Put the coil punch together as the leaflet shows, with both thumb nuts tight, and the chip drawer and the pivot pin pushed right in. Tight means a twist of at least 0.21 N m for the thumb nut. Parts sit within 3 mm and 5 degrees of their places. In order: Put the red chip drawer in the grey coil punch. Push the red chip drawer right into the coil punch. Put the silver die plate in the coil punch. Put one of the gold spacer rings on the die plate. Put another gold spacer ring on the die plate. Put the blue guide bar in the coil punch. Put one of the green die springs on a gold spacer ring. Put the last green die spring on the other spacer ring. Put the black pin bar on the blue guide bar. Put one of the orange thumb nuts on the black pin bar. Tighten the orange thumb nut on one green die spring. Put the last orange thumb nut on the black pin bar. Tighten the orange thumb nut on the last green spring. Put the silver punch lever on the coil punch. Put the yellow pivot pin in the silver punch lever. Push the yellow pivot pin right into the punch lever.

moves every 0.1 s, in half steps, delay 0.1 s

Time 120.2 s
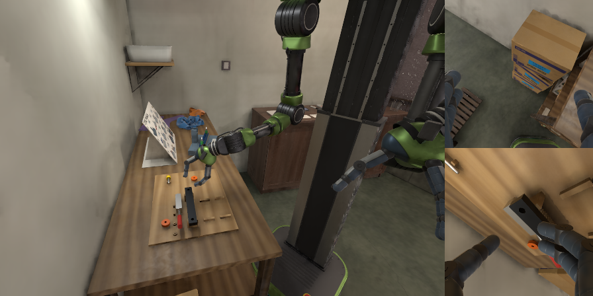C527 R471626422449582476585544470044t500469646i512530646m488530647e583570479 L569560312453577457432500573126t500575645i512426647m488426647e640572382

R497498475524468490500
R494498463521478478500
R494498455521480470500
R495498451522480466500
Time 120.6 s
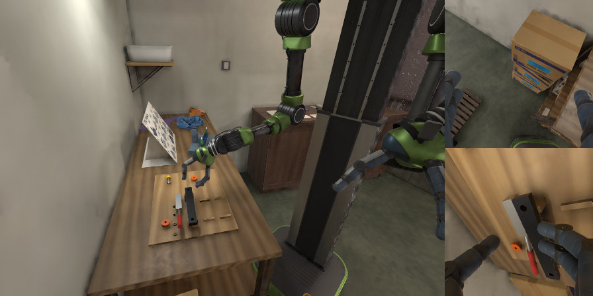C527 R470626418457588479590542493044t500469646i512530646m488530647e579571476 L569560312453577457432500573126t500575645i512426647m488426647e640572381

R498498448523478461500
R499498446523478461500
R499498446525478463500
R498500448525480463500
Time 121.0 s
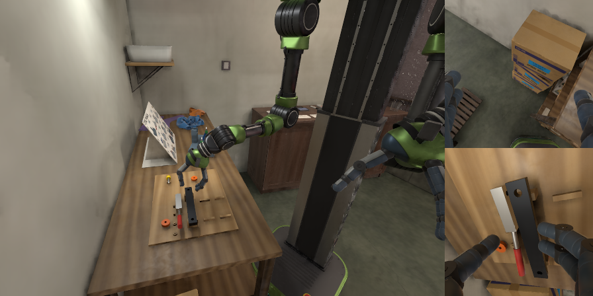C527 R470627410477597487597524507044t500469646i512530646m488530647e568572468 L569560312453577457432500573126t500575645i512426647m488426647e640572382

R496498452522480466500
R498498459518484470500
R499496469514488477500
hold
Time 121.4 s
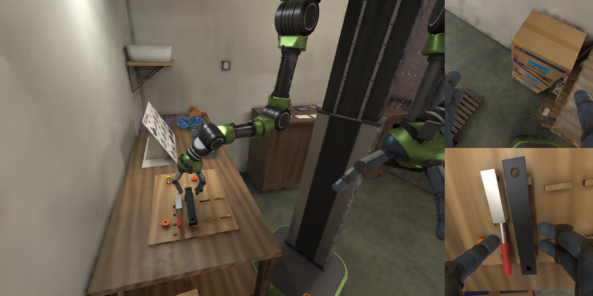C527 R469627403496600497598505519044t500469646i512530646m488530647e557571460 L569560312453577457432500573126t500575645i512426647m488426647e640572382

hold
R501498499501498499500
hold
hold
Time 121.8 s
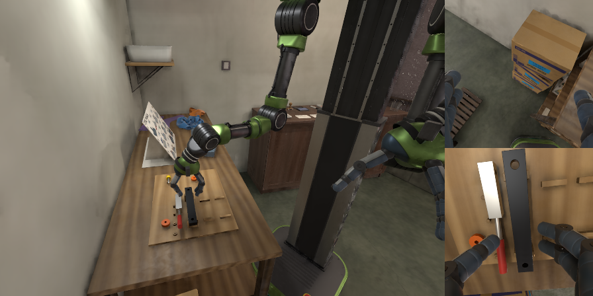C527 R470627401500600500598500521044t500469646i512530646m488530647e555571458 L569560312453577457432500573126t500575645i512426647m488426647e640572382

hold
R503524503
R506546503
R506560503501500499500
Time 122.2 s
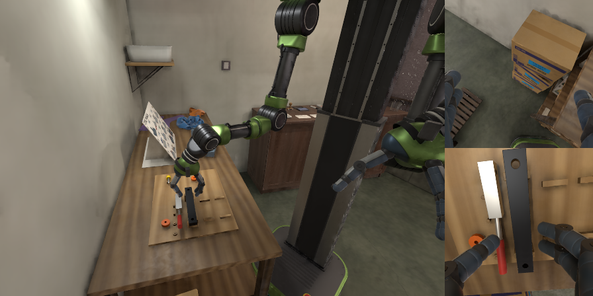C527 R470630401500600500598500521044t500469646i512530646m488530647e555571458 L569560312453577457432500573126t500575645i512426647m488426647e640572382

R504558501
R501552501
R503544503
R503530503
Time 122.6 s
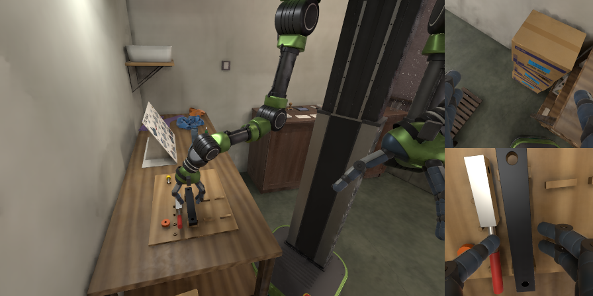C527 R470638401501600501598499521044t500469646i512530646m488530647e554570457 L569560312453577457432500573126t500575645i512426647m488426647e640572382

hold
R501506501
hold
hold
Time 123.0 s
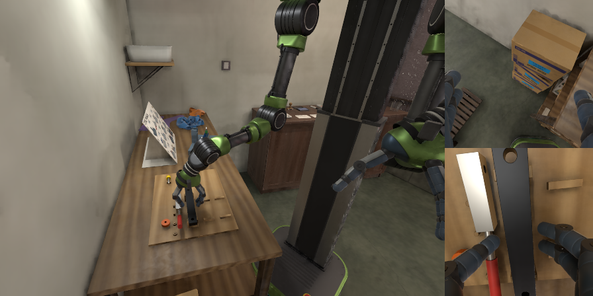C527 R470641401500600501598499521044t500469646i512530646m488530647e554570457 L569560312453577457432500573126t500575645i512426647m488426647e640572382

hold
Rt500505500i500496500m500496500
Ri500495500m500495500
Rt500505500m500495500
Rt500505500i500495500m500495500
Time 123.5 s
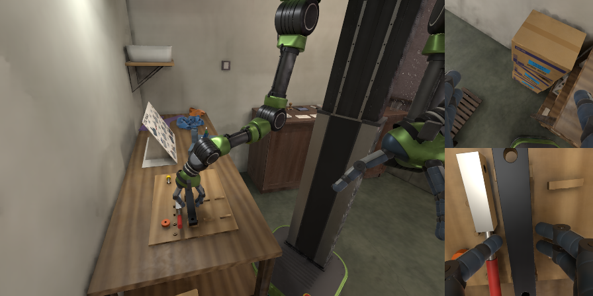C527 R470641401500600501598499521036t500473646i512526646m488526647e554570457 L569560312453577457432500573126t500575645i512426647m488426647e640572382

Rt500505500i500495500m500495500
Rt500506500i500495500m500495500
Rt500505500i500495500m500495500
Rt500501500i500499500m500499500
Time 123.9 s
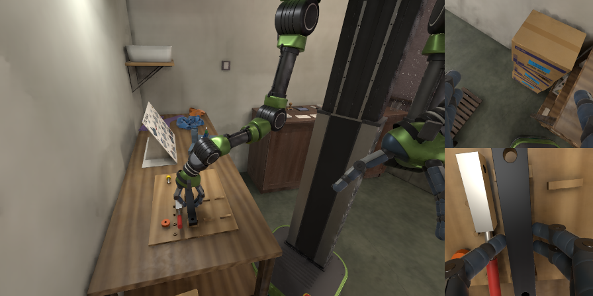C527 R470641401500600501598499521027t500478646i512522647m488523647e554570457 L569560312453577457432500573126t500575645i512426647m488426647e640572382

Rt500512495i500491497m500491497
Rt500524489i500481493m500481493
R501496501t500532483i500475489m500475489
R501480501t500530484
R501458501i500475490m500474490
R501428501
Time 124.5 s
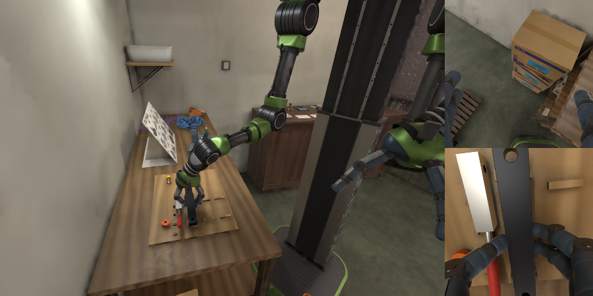C527 R470640401501600501598499521023t500481644i512521646m488522646e554571458 L569560312453577457432500573126t500575645i512426647m488426647e640572382

R501404504
R503394523499506504500
R504402545497514509500
R506430581496526513500
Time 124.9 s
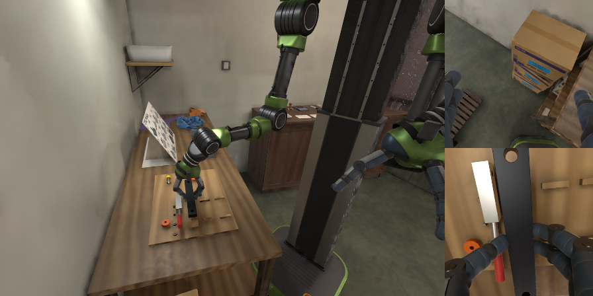C527 R470627403499600500598501520023t500481644i512522646m488522647e557571460 L569560312453577457432500573126t500575645i512426647m488426647e640572382

R507458607495536517500
R508478624493544521500
R508488633493546524500
R509490634493548524500
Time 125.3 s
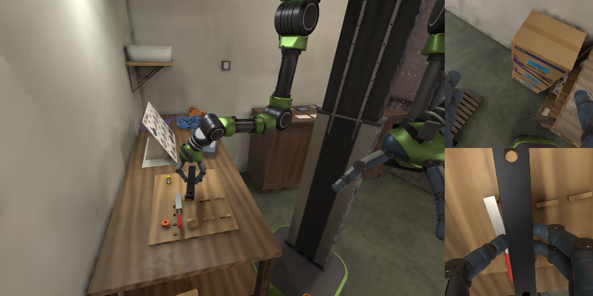C527 R471621419490599498600510501023t500481644i512522646m488522647e568572468 L569560312453577457432500573126t500575645i512426647m488426647e640572382

R509492634493548524500
R508492633493548524500t500528486i500474489m500473489
R508492633495546523500
R509492634495546523500
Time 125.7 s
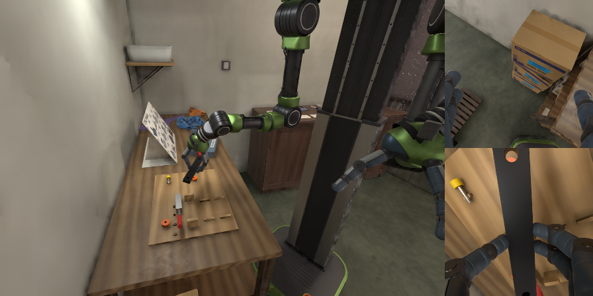C527 R471620439477597498594522475023t500481644i512522646m488522647e580571474 L569560312453577457432500573126t500575645i512426647m488426647e640572382

R509492634496546524500
R509492634495548526500
R509492634495548526500
R509492634493548524500
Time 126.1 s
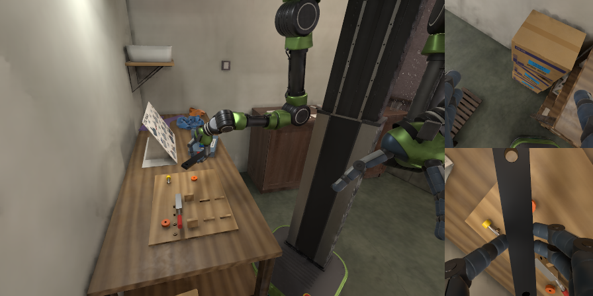C527 R472619460465594502582532452023t500481644i512522646m488522647e590570474 L569560312453577457432500573126t500575645i512426647m488426647e640572382

R508492633493548524500
R508494633495548523500
R508494633495548523500
R509494631495546523500
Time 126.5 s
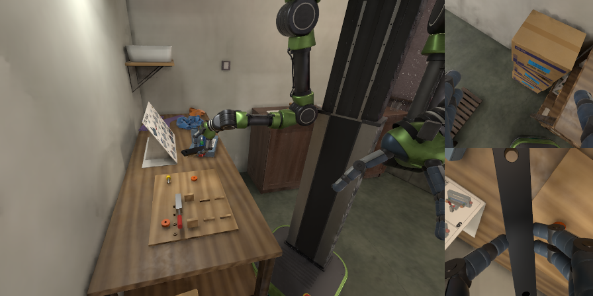C527 R472619481455589509563538432023t500481644i512522646m488522647e594569470 L569560312453577457432500573126t500575645i512426647m488426647e640572381

R508494627495546523500
R509492612496540521500
R506492592495538517500
R505494561485544516500
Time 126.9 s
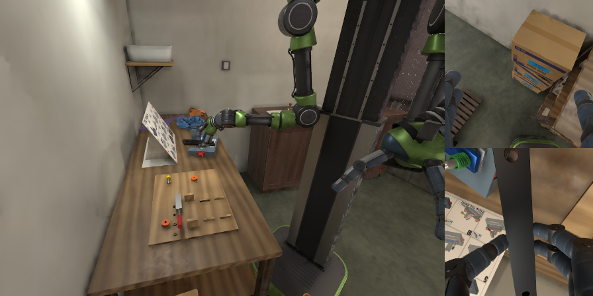C527 R473619500448584517540542419023t500481644i512522646m488522647e594569465 L569560312453577457432500573126t500575645i512426647m488426647e640572381

R502496532469558517500
R502496513455576521500
R501494504441592524500
R503494500433606527500
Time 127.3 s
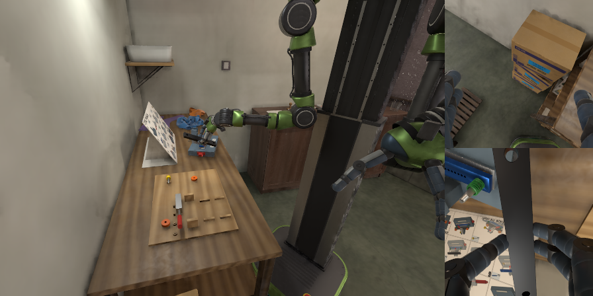C527 R473619506446582520509529405023t500481644i512522646m488522647e589570466 L569560312453577457432500573126t500575645i512426647m488426647e640572381

R503494500428612528500
R503494500426616528500
R503494500424616527500
R501494499424616527500t500527487i500473489m500473488
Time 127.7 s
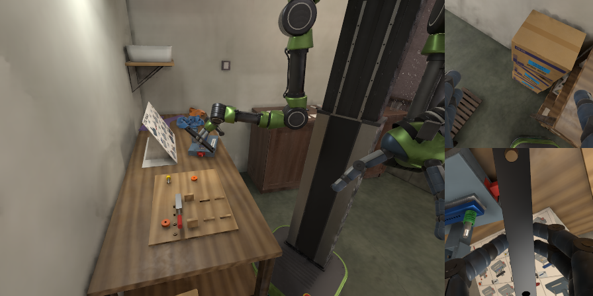C527 R473619506446581521451489414023t500481644i512522646m488522647e579572467 L569560312453577457432500573126t500575645i512426647m488426647e640572382

R501494499423616528500
R503494497423616528500
R504494499423616528500
R504494499423614528500
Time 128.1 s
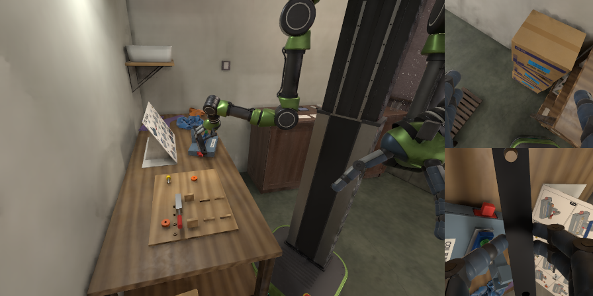C527 R473619506446581522417453470023t500481644i512521646m488521646e571572468 L569560312453577457432500573126t500575645i512426647m488426647e640572382

R503494500423614528500
R504494501423614528500
R504494501421616530500
R504494501421616530500
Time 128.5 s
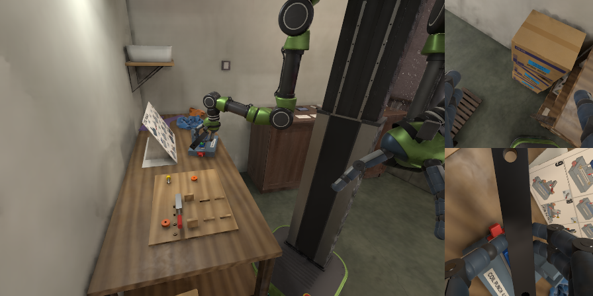C527 R473619506447582521429443542023t500480644i512521646m488521646e570572468 L569560313453577457432500573126t500575645i512426647m488426647e640572382

R504494499421616530500
R504494499423616531500
R506494497424616530500
R504494499424616530500
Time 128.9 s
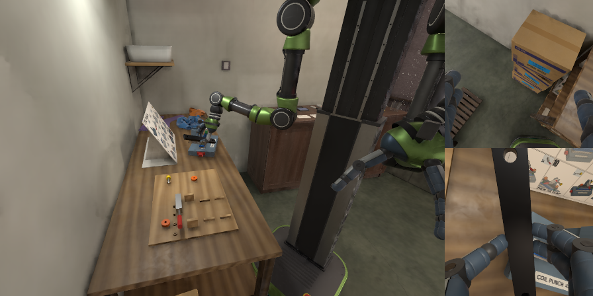C527 R473619506447582521481464592023t500480644i512521646m488521646e574572465 L569560313453577457432500573126t500575645i512426647m488426647e640572382

R504494499423616531500
R504494499424616532500
R506494500424616532500
R506494500426614531500
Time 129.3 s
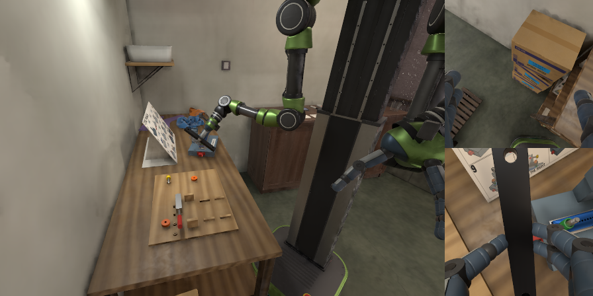C527 R473618506447582521543505590023t500480644i512521646m488521646e581571459 L569560312453577457432500573126t500575645i512426647m488426647e640572381

R506494500430610529500
R506494500435600527500
R507494504445586522500
R524486521461562512500
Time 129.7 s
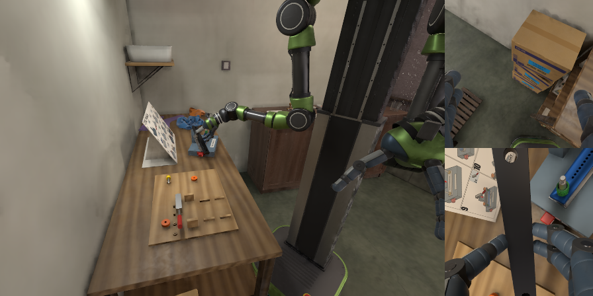C527 R473618506447583520580541543023t500480644i512521646m488521646e589569455 L569560312453577457432500573126t500575645i512426647m488426647e640572381

R540476542476540499500
R559466571483524486500
R569462595485518475500
R567462615482518466500
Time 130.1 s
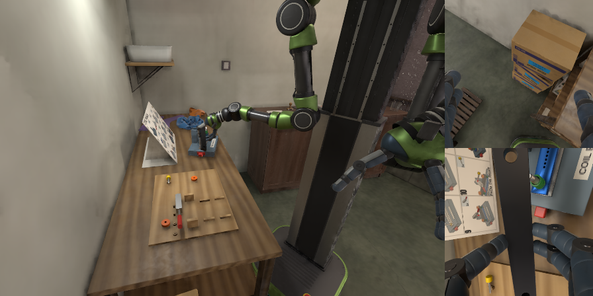C527 R479616512452586519588545517023t500481644i512521646m488521646e588569452 L569560312453577457432500573126t500575645i512426647m488426647e640572381

R556468626480520461500
R532478631478522457500
R505490630477522455500
R472502624478520454500
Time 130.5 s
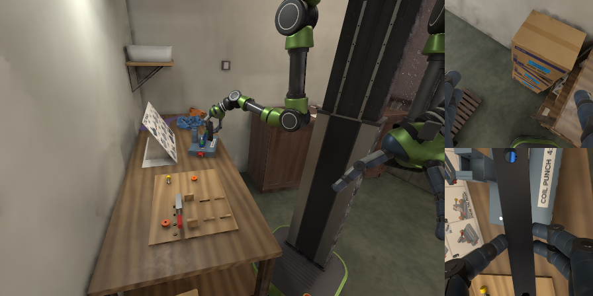C527 R486612531472595512596528504023t500480644i512521646m488521646e573572463 L569560312453577457432500573126t500575645i512426647m488426647e640572381

R444512613478520457500
R429516590482518464500
R430516566487514471500
R451510539
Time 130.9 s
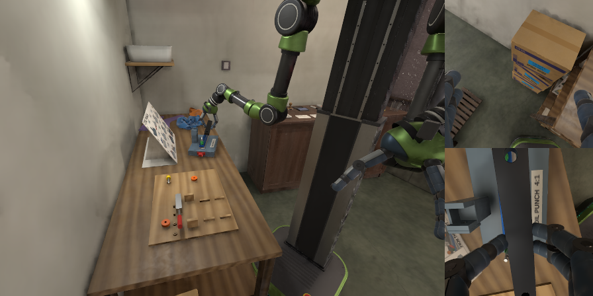C527 R479616547495600502600506492023t500480644i512521646m488521646e555570483 L568560313453577457432500574126t500575645i512426647m488426647e640572381

R473502519497504492500
hold
hold
R503492500
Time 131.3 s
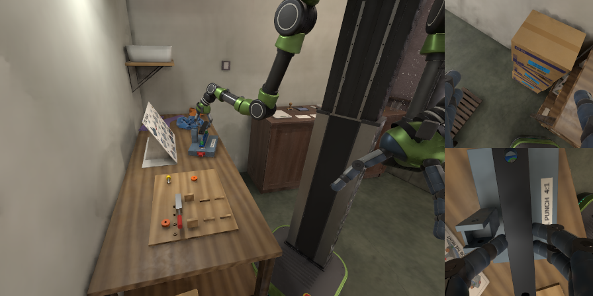C527 R474617551501600500599499489023t500480644i512521646m488521646e551569487 L569560313453577457432500573126t500575645i512426647m488426647e640572381

hold
R503496500
R503510500501498499500
R504522499500498497500
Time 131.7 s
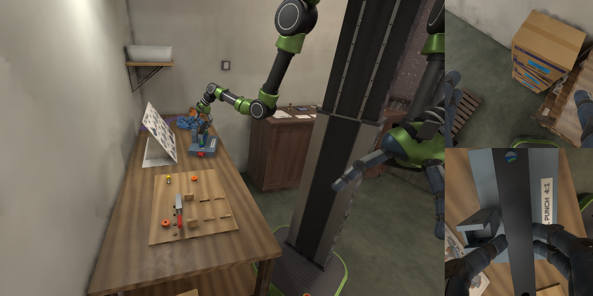C527 R474617551501600500599499489023t500480644i512521646m488521646e551569487 L568560313453577457432500573126t500575645i512426647m488426647e640572381

R504530499
R504528499
R503522500
R503520500
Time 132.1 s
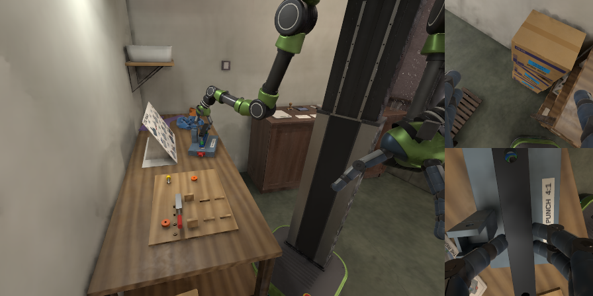C527 R474623551502600500599498490023t500480644i512521646m488521646e551569487 L569560313453577457432500573126t500575645i512426647m488426647e640572381

R503520500
R503520500
R503518500
R503518500
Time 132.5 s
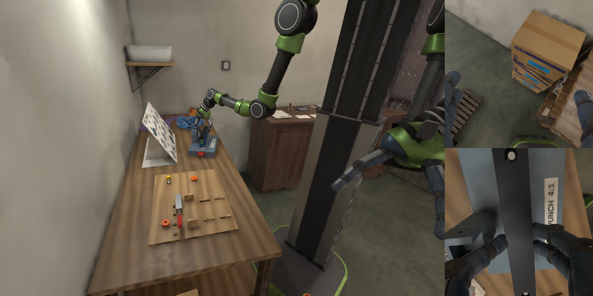C527 R474627551502600500599498490023t500480644i512521646m488521646e551569487 L569560313453577457432500573126t500575645i512426647m488426647e640572381

hold
R503504500
hold
Rt500527488i500473488m500473488
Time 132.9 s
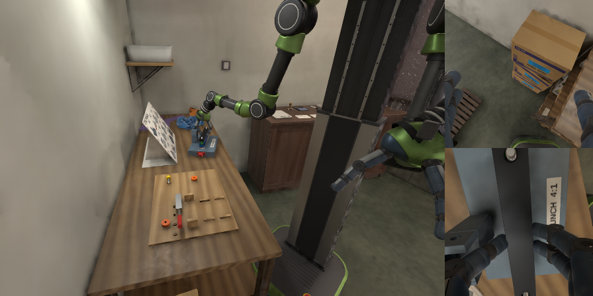C527 R474629551502600500599498490023t500480644i512521646m488521646e551569487 L569560313453577457432500573126t500575645i512426647m488426647e640572381

hold
hold
hold
R503498500t500521492i500480492m500480492
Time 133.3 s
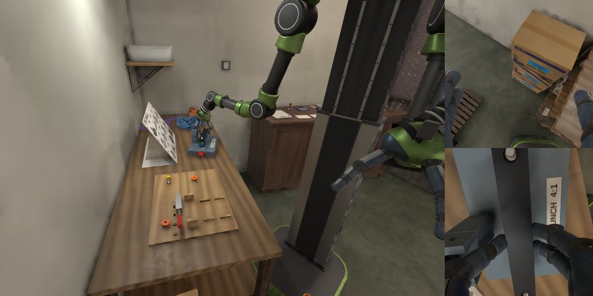C527 R474629551502600500599498490024t500480645i512521646m488521646e551569487 L569560313453577457432500573126t500575645i512426647m488426647e640572381

Rt500508498i500493498m500493498
Rt500499500i500501500m500501500
Rt500498500i500502500m500502500
Rt500497500i500503500m500503500
Rt500496500i500504500m500504500
Rt500492500i500507500m500507500
Ri500505500m500505500
